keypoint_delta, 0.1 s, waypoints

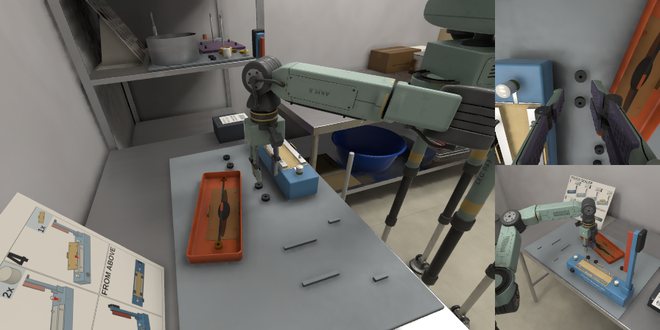R 26 376 541, 1 100 1, -95 1 -31, 36. Base. Camera 1281, -3 55 84, 100 6 0

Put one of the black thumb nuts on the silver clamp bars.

R496552493500500498500500498 B500500500
